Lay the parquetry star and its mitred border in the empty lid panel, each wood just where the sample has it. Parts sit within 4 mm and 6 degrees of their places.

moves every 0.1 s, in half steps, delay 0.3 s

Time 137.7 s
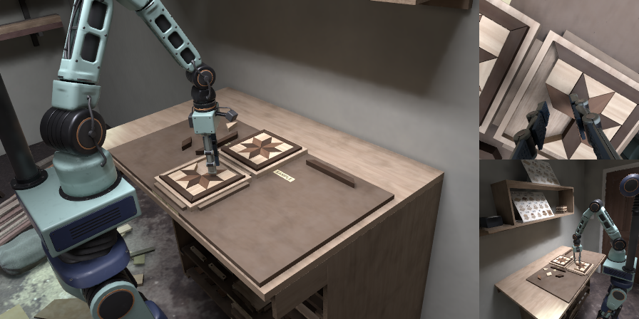C530 R465662538500600500486500401036e423520514

R481500616500502500500
R483500613
R482500615502502499500
R481500614
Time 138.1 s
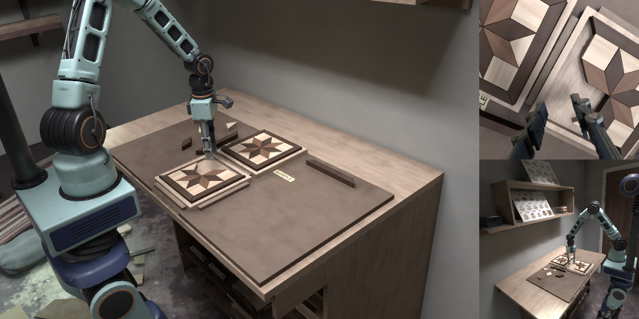C530 R462661558499600499485499401041e419524522

R481500614502502499500
R482502615
R481502616
R481502614502502499500
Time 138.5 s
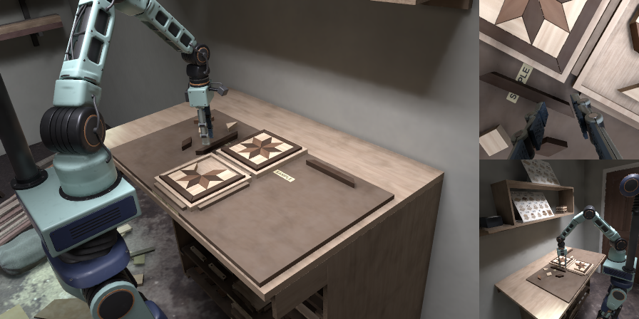C530 R458660583500600499483499401041e416532535

R482500615
R482502618
R482506615
R484508603503502501500
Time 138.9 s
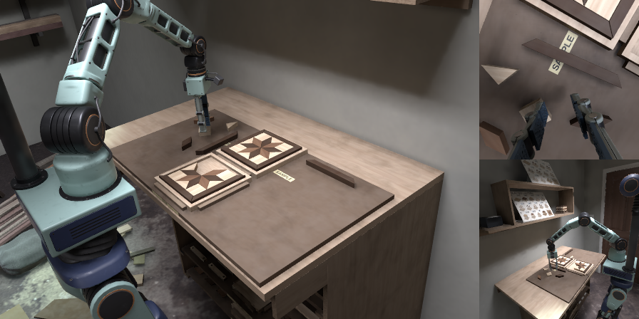C530 R454661608500600498482498402041e414545546

R487508592
R493508568
R495508540
R499502519
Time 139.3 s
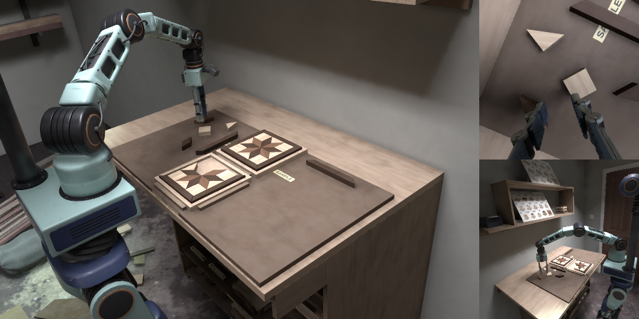C530 R450662632500600498481498402041e416565557

R500500509
R502500503502500499500
hold
hold
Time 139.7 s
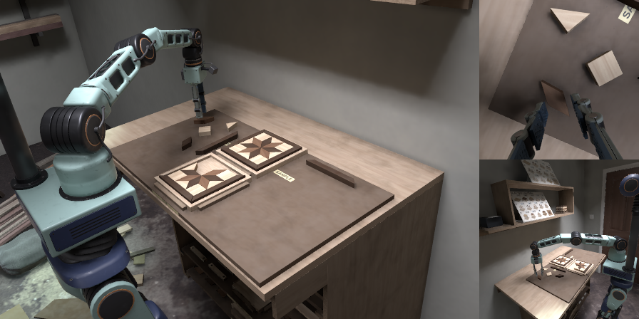C530 R449663642499600499480498402041e419581561

R503508501
R505518502
R507522501500502500500
R504522500
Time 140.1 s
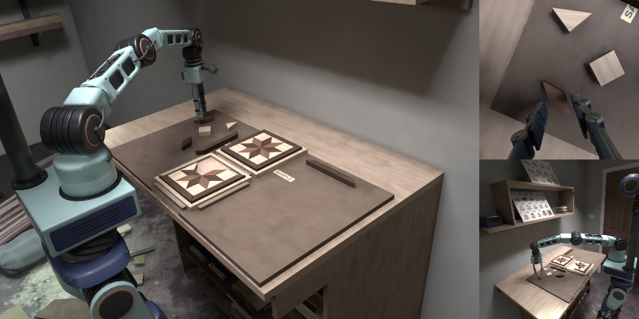C530 R449663642500600499480499402041e419581561

R501514502
R500508500
R500504500
R500502500500500500481
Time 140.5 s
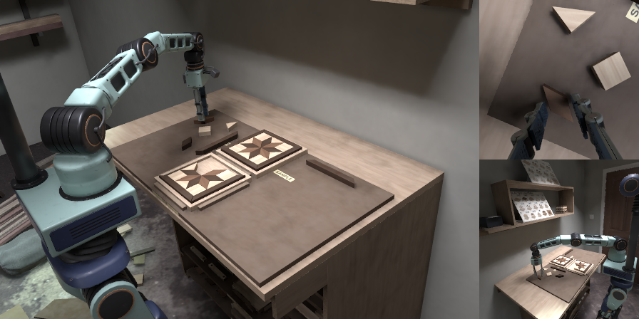C530 R450667642500600499479499402041e420584561

hold
hold
hold
hold
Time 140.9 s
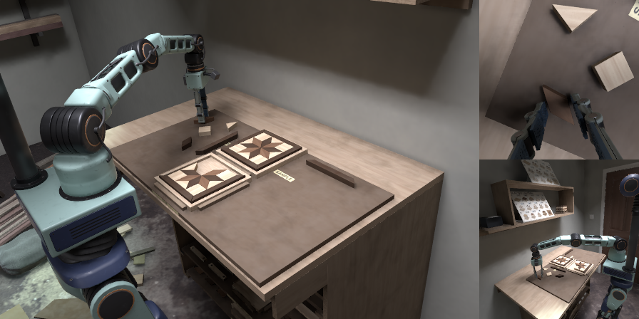C530 R450668642500600499479499402038e420585562

hold
R500498500
R500486500
R499470498500498500500
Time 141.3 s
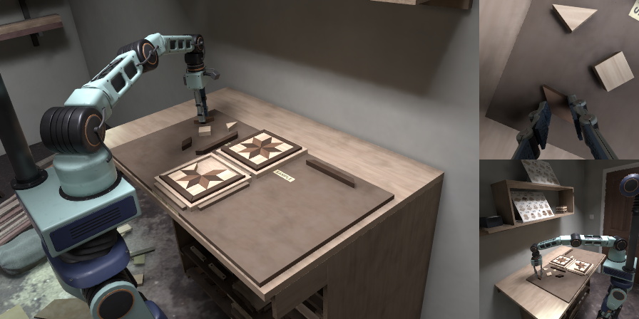C530 R450668642500600499479499402030e420585562

R500462488500494500500
R502462476500488500500
R504472450500476500500
R505484428500466500500e476394470
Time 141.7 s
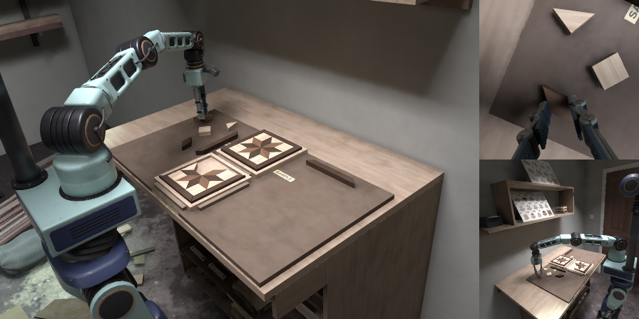C530 R450664642500600500480500402030e420582561

R504492408498458501500
R503496388498448501500
R505500374498442501500
R504500369497438502500
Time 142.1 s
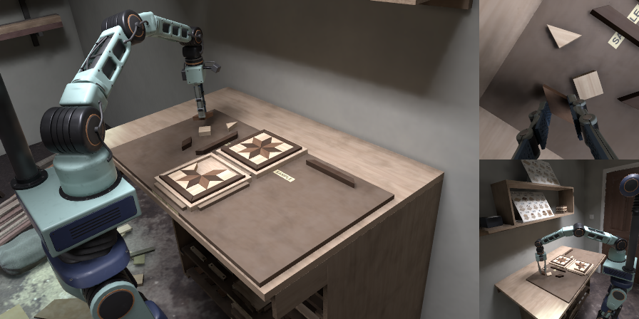C530 R451659630500600501501501400030e416563556

R504502372496440500500
R505502371496440500500
R505500371497440502500
R505500371497440502500
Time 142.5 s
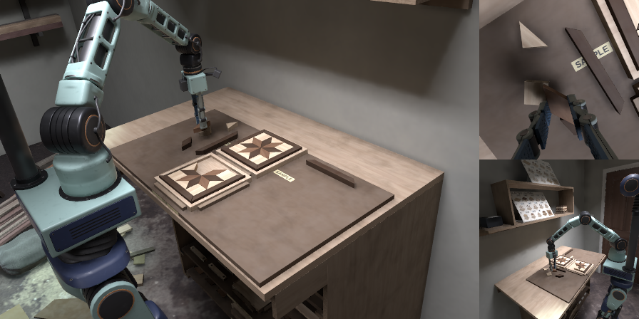C530 R452659604500600501543501410030e415541543

R505502374497440502500
R504504372497438502500
R504504376498440501500
R503504388498446501500
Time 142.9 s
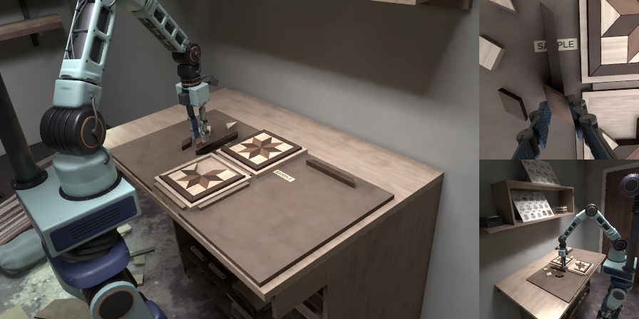C530 R453659576501600501579500438030e419527527

R504506408498456501500
R502506442498472501500
R500502472497486499500
R500502491497494499500
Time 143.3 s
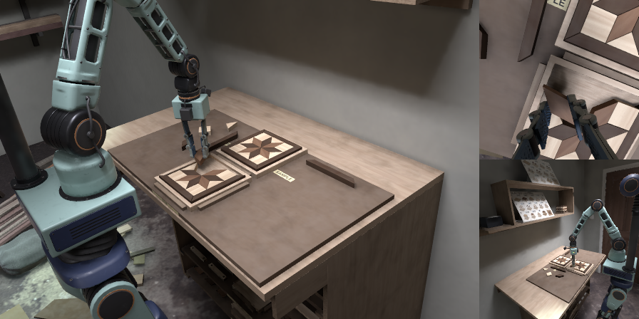C530 R454660553501600501596500472030e422519512

hold
hold
hold
hold
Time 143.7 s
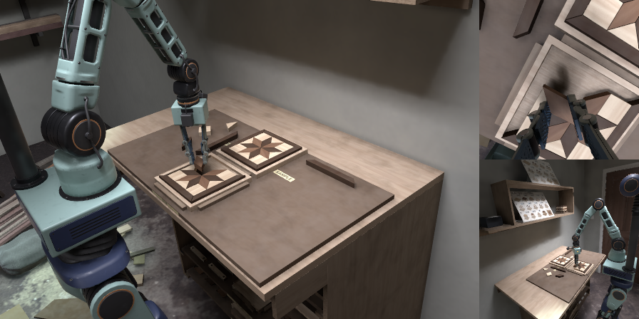C530 R454661545501600500599499486030e423517507

R503504501
R503508501500502500500
R501510502
R500510500
R498510497
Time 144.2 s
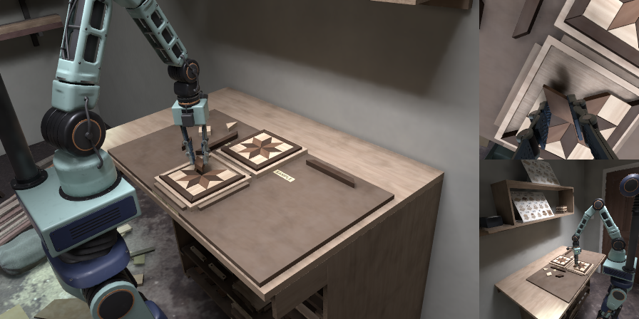C530 R454661545501600500599499486030e424518508

R496510493
R496508493
R498506497
R496504497
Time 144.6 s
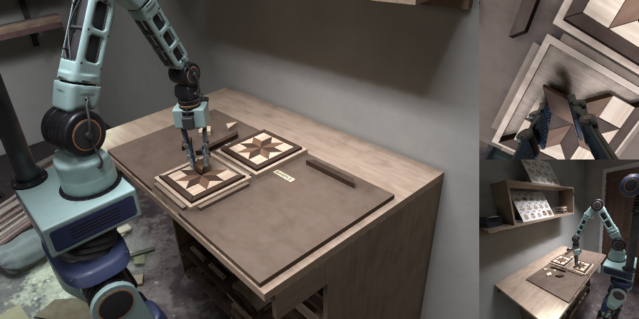C530 R454663545501600500599499485030e425519509

hold
hold
R500500500500500500510
R502502499500500500506
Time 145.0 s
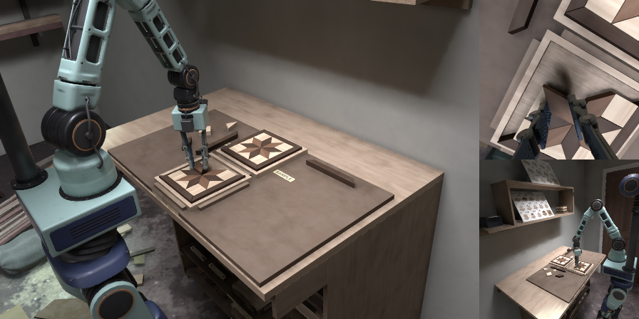C530 R453665544501600500599499485030e425519510

hold
R500500500
hold
hold
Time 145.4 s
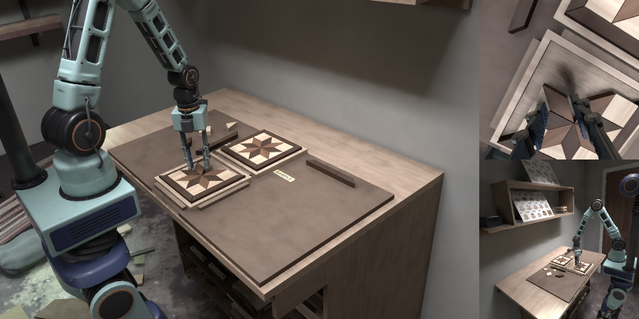C530 R453665544501600500599499485037e425519510

R500498500
R500494500
R499488503
R495484519500506500500
R489482541500514500505
R480486571500522500500
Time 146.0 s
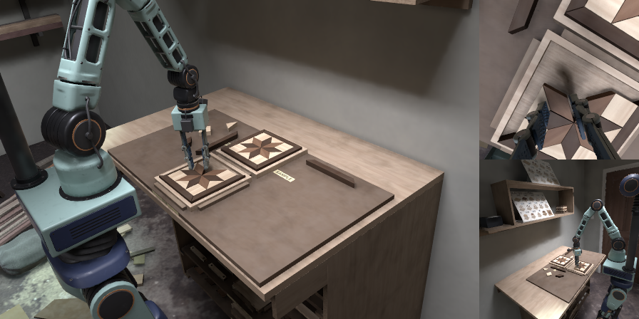C530 R453664544501600500599499485036e425519509

R472494594500530500500
R468498605500534500500
R467500608500536500500
R468504605500534500500
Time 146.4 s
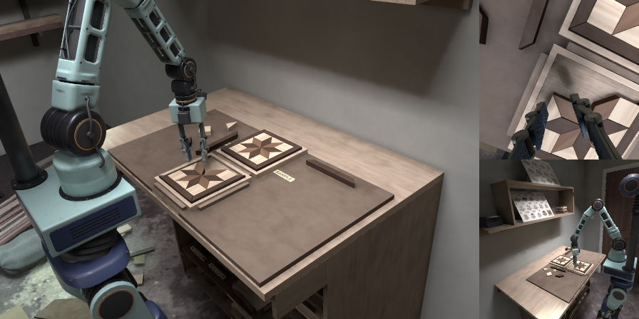C530 R451661552501600500597499476041e422519512

R469506607502534499500
R472508601502532499500e471538558
R473508586502530499500
R481508561502520499500
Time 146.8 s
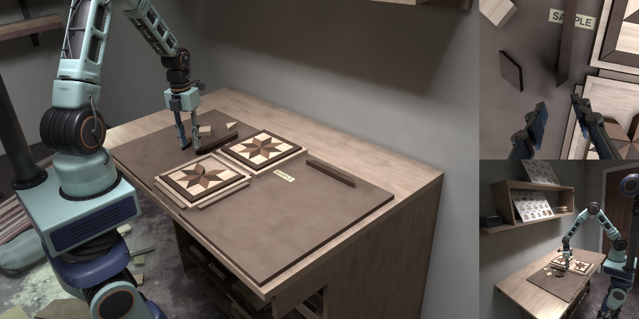C530 R444661575500600499587499451041e417525525

R491506533503510501500
R497504511503504501500
hold
R500500500
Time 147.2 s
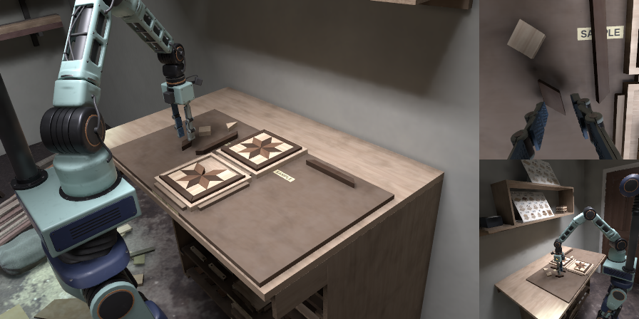C530 R438662594501600499575499434041e412533536

hold
R500500500
R500508500
R498516501500498500500
R498522501
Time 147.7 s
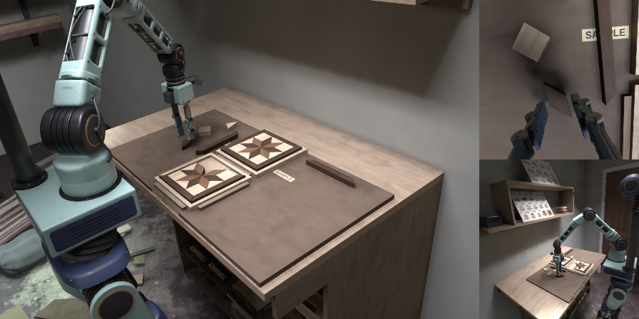C530 R438663596500600500574500433041e412534537

R500522500
R500516500
R500508500
R500504500
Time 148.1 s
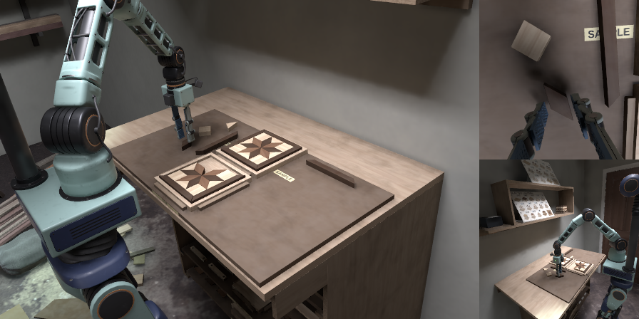C530 R437666596500600500575500433041e412535538

R500502500500500500481
R500500500
hold
hold
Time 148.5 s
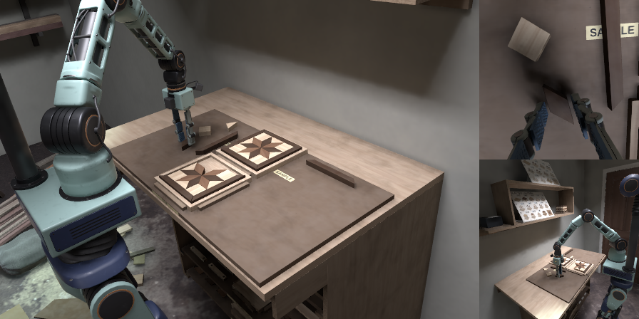C530 R437668596500600500575500433041e413536539

hold
hold
R500498500
R500486500
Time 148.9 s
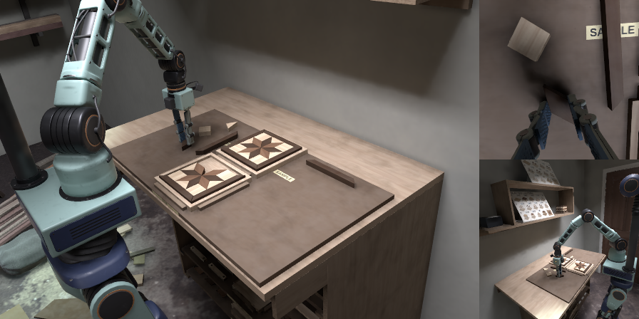C530 R437668596500600500575500433030e413536539

R501472497
R505462488
R511462475500502500500
R527472446500506500500
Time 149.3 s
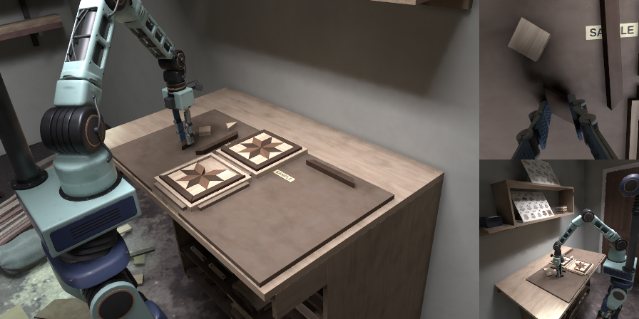C530 R437667596500600500575500433030e412536539

R541486413498510501500
R550494394498512501500
R552498388500512500500
R554502385500514500500
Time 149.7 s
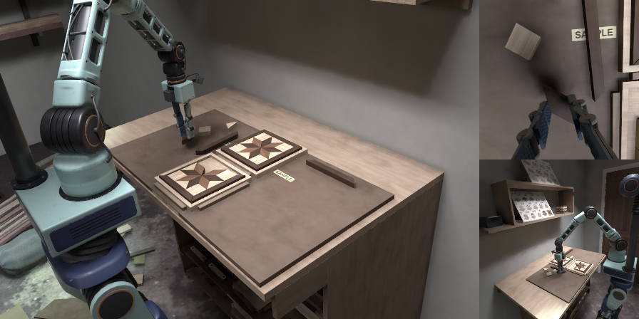C530 R440660590501600500573500432030e413530532

R554502385498514501500
R551504391498512501500
R544506407497510499500
R529506433497508499500
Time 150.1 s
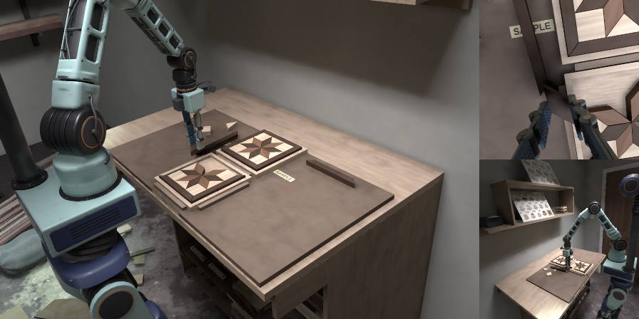C530 R452659565500600501566500425030e418522520

R517502465
R507502487
hold
hold
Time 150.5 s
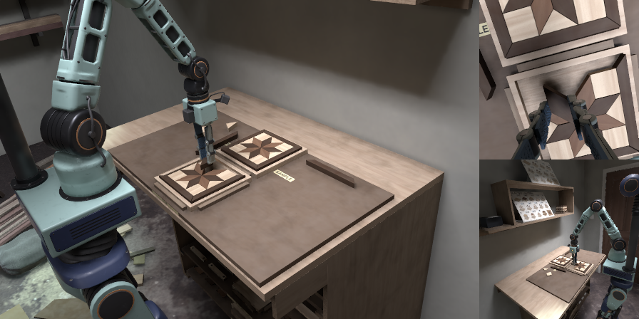C530 R461660545500600500560500420030e422519512

hold
R500500500
R500504500
R502508499
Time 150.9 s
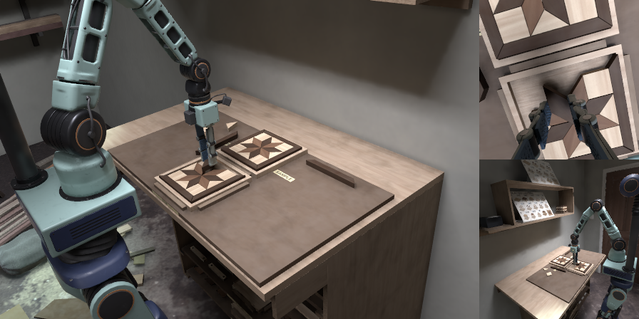C530 R462661544500600499560499420030e423519512

R500510500
R500508500
R499508498
R498510497
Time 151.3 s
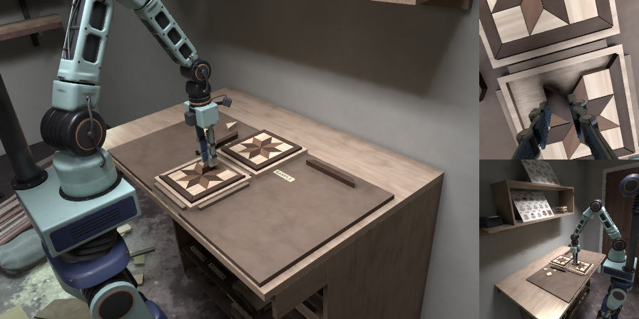C530 R462662544500600499560499420030e423520512

R497510495
R497508495
R498506497
hold
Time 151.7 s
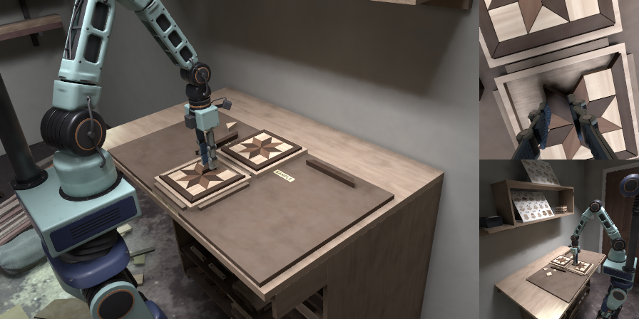C530 R461664543500600499560499420030e424520513

hold
R500500500500500500510
R500500500500500500506
hold
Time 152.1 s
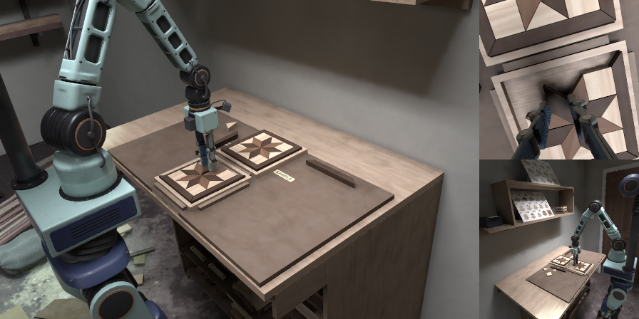C530 R461665543500600499560500420030e425521514

hold
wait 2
R500492500
R500486504
R505482520500498500500
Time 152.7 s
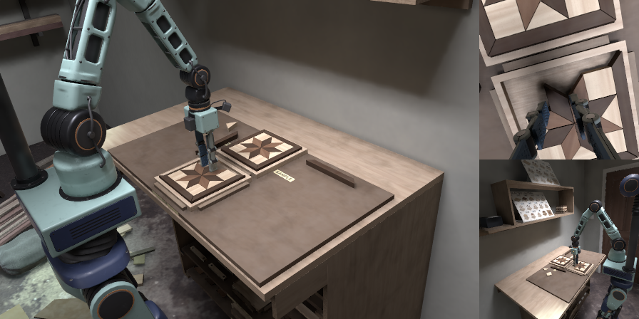C530 R461665543500600499560499420036e425521514

R508484543500496500505
R512488574500492500500
R516494599500488500500
R521498615500486500500
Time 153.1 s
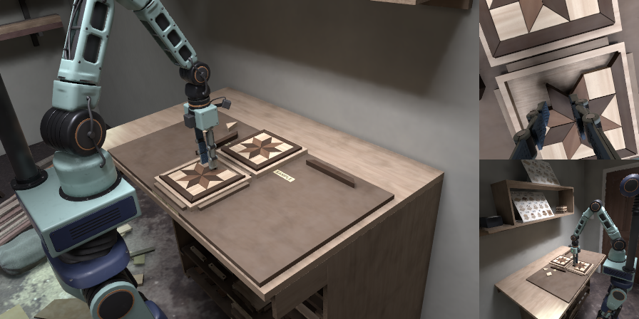C530 R461662544500600500560500420036e424520513

R522502616500484500500
R520502617502484499500
R521500615502486499500
R522500616502486499500
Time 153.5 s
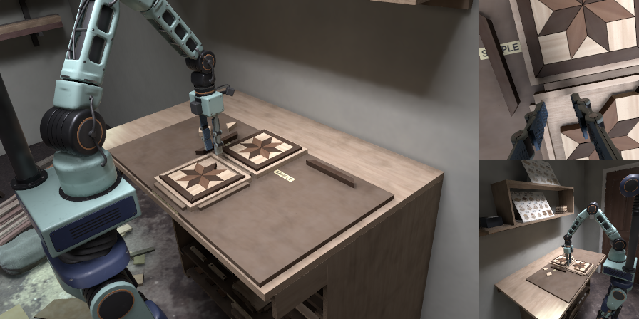C530 R465660564500600499567499425041e425526522

R520502617502486499500e510562559
R521504615502486499500e510570559
R521504615502486499500
R521508610502486499500
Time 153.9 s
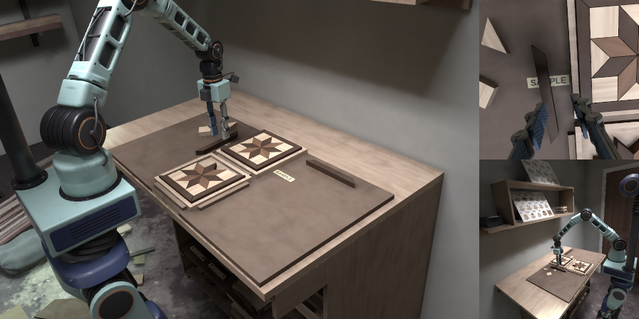C530 R469661589500600499575499433041e428537535

R518510598503488498500
R512508567503492498500
R506504536
R503500514
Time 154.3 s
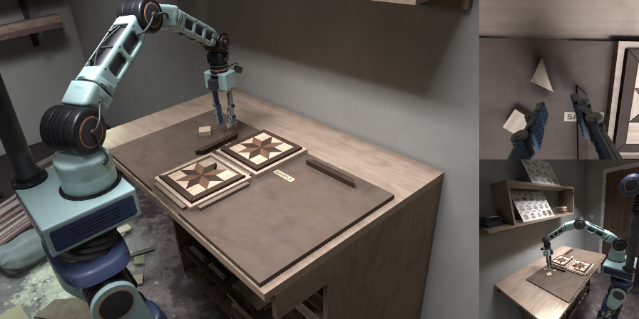C530 R474662614500600498581499442041e432556547

R503500505
hold
hold
R500508500
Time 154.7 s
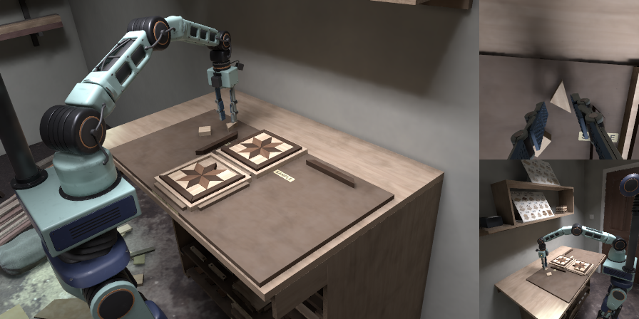C530 R475663623500600499583499445041e433566552

R500516500
R503522501
R503520501
R500516500
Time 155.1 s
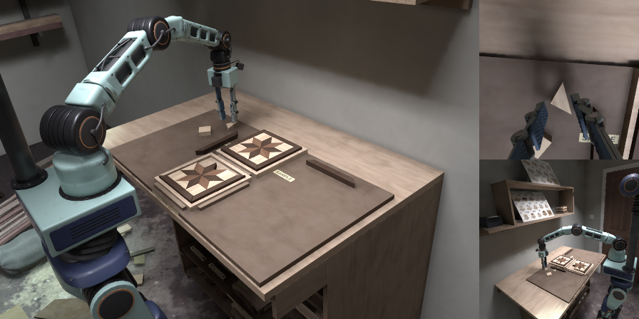C530 R476663624501600500583499444041e434566552

R500510500
R500504500
R500500500500500500481
hold
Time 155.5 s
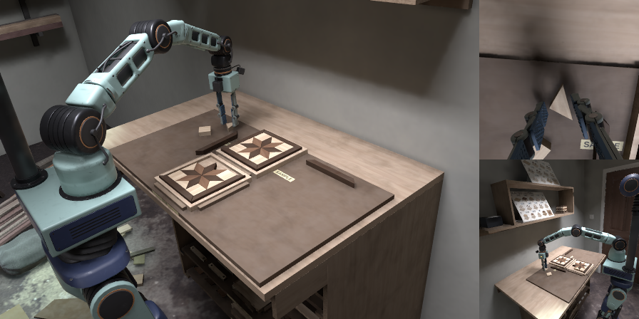C530 R476668624501600499583499444041e434569552

hold
hold
hold
hold
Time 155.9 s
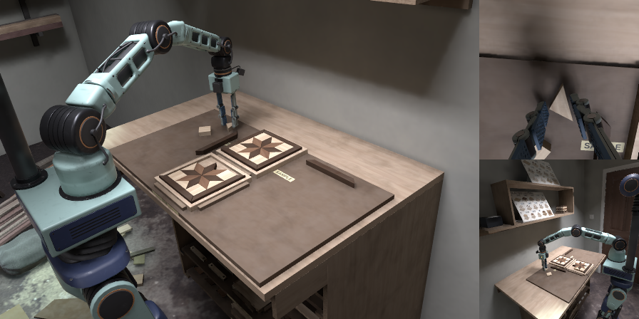C530 R476668624501600499583499444033e434569552

R500498500500500500491
R500486500
R499472498500498500500
R499462489500494500500
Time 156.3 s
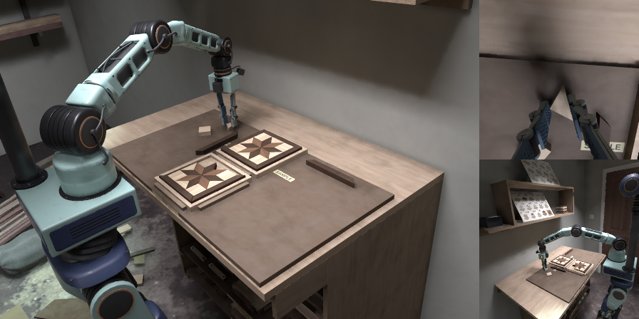C530 R476668624501600499583499444030e434569552

R499464473500488500500
R496474440499476503500
R493484410499462503500
R490492389498452501500
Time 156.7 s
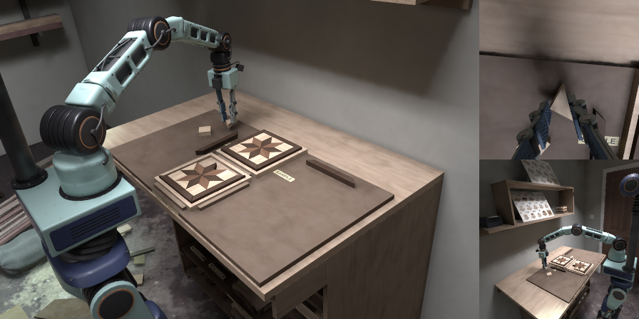C530 R476663623501600500584499446030e434565551

R489496382498448501500
R488500376498446501500
R488500376498448501500
R487502379497448502500
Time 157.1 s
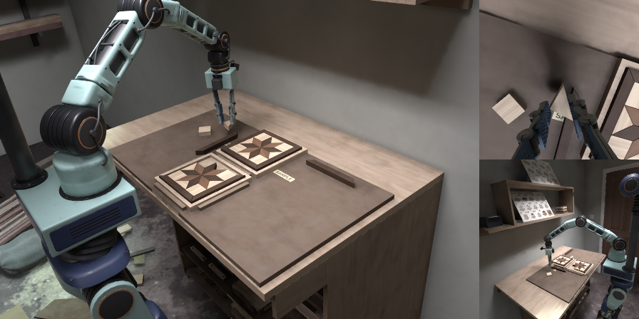C530 R474659605501600501595500470030e433547540

R488502381497448502500
R489502378497448502500
R489502378499448503500
R489504387499450503500
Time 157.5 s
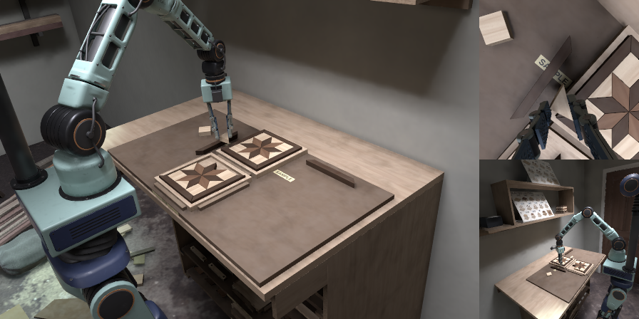C530 R472659579501600501600499510030e434531524

R490506400498456501500
R492506433498470501500
R496504464498484501500
R499502487498492501500
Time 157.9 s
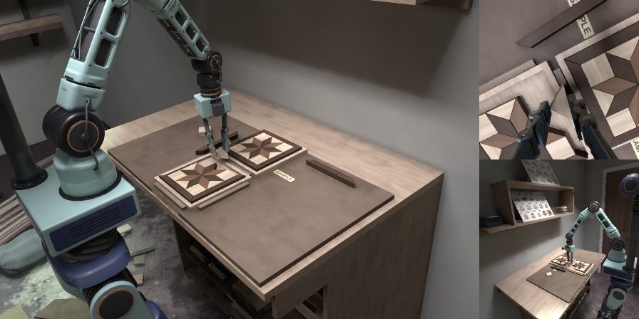C530 R469660553501600501588499547030e435522508

hold
hold
hold
R503504501
